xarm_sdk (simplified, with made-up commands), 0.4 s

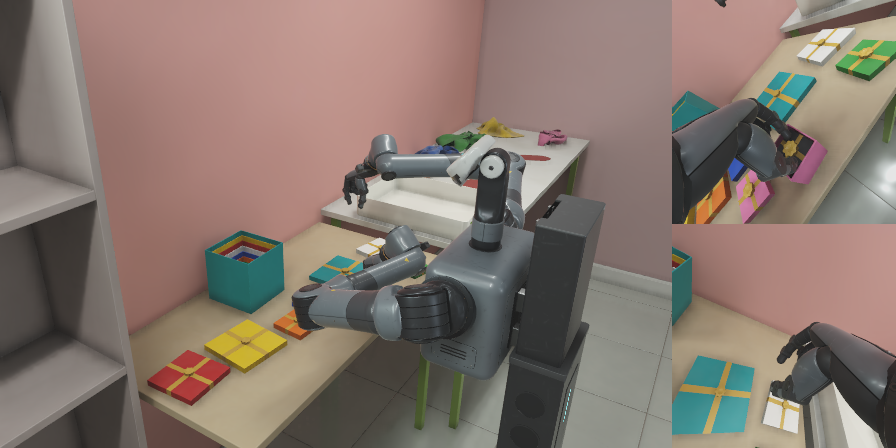R 582 -358 992, 0 0 -100, 94 -35 0, 15, tips 17 24 123, 25 68 124, 6 44 74, -13 40 66. L 409 -216 813, -1 0 -100, -92 38 1, 16, tips 17 -24 123, 26 -70 125, 6 -44 74, -13 -41 66. Base. Camera -288 1114 1698, 49 -77 -42, -84 -54 1
right.set_servo_cartesian([582.1, -358.4, 992.4, -179.9, -0.2, 69.3])
right.set_gripper_position(137)
right.move_thumb(16.6, 24.1, 123.3)
right.move_index(25.5, 68.3, 124.3)
right.move_middle(5.6, 43.8, 74.4)
right.move_ring(-13.1, 40.2, 66.4)
left.set_servo_cartesian([409.4, -216.5, 813.4, 179.7, -0.4, -112.4])
left.set_gripper_position(146)
left.move_thumb(17.0, -23.6, 123.2)
left.move_index(25.6, -69.7, 124.8)
left.move_middle(5.6, -43.6, 74.5)
left.move_ring(-13.1, -40.5, 66.2)
base.move(0.0, 0.0, 0.0)

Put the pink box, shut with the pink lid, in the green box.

right.set_gripper_position(139)
right.move_thumb(16.7, 23.8, 123.3)
right.move_index(25.3, 68.1, 124.4)
right.move_middle(5.6, 43.8, 74.1)
right.move_ring(-13.2, 40.2, 66.5)
left.set_servo_cartesian([429.8, -158.9, 836.0, 179.8, -0.4, -110.0])
left.set_gripper_position(150)
left.move_thumb(16.6, -23.5, 123.2)
left.move_index(25.5, -69.9, 124.8)
left.move_middle(5.6, -43.6, 74.6)
left.move_ring(-13.2, -40.5, 66.3)
